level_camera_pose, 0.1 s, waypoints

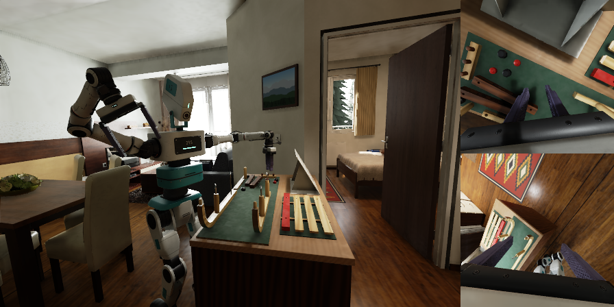R -326 58 756, 41 91 8, -90 42 -15, 128. L 283 351 1574, 0 100 -1, 30 -1 -95, 44. Base. Camera 504, -1 14 99, 100 5 0
R419515439541591508410542485128 L571588643500600499530499405044 B500500500

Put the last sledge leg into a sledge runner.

R419514439540591508410541485128 L572589647500600499531499405044
